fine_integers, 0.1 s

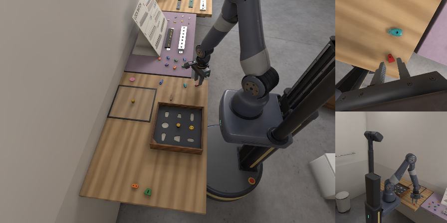R 288 -206 37, 0 0 -100, 61 -79 0, 31. Base. Camera 382 596 871, 6 -56 -83, -99 -12 1
28793,-20614,3732,29739,10090,11,3148,0,0,0

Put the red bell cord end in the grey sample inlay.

28853,-20669,3716,29760,10093,21,3148,9,4,0
